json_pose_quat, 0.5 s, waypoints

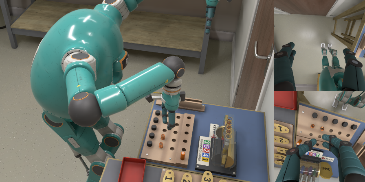R 411 -310 91, 1 -2 -100, -31 95 -2, 15, tips 0 -16 145, 12 15 147, -12 16 147. L 495 223 203, 0 0 -100, 0 -100 0, 126, tips 0 75 145, 12 -74 147, -12 -74 147. Base. Camera 492 -1180 974, -17 74 -65, 98 22 0
{"right": {"position": [0.411, -0.310, 0.091], "rotation": [0.004, -0.158, 0.987, -0.009], "gripper": 0.015, "thumb": [0.000, -0.016, 0.145], "index": [0.012, 0.015, 0.147], "middle": [-0.012, 0.016, 0.147]}, "left": {"position": [0.495, 0.223, 0.203], "rotation": [0.001, 1.000, 0.001, 0.000], "gripper": 0.126, "thumb": [0.000, 0.075, 0.145], "index": [0.012, -0.074, 0.147], "middle": [-0.012, -0.074, 0.147]}, "base": [0.000, 0.000, 0.000]}

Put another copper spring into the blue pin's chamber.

{"right": {"position": [0.394, -0.308, 0.033], "rotation": [0.004, -0.158, 0.987, -0.007], "gripper": 0.014, "middle": [-0.012, 0.015, 0.147]}}
